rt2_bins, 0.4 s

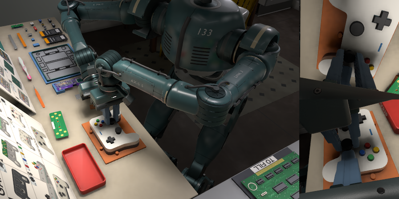R 399 -96 48, 29 77 -57, 94 -35 1, 0. L 410 -66 54, 0 0 -100, 94 -34 0, 20. Base. Camera 907 441 725, -62 -45 -64, -62 78 5

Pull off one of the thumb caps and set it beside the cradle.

0 128 128 128 128 128 128 255 128 128 136 128 128 128 255 128 128 128
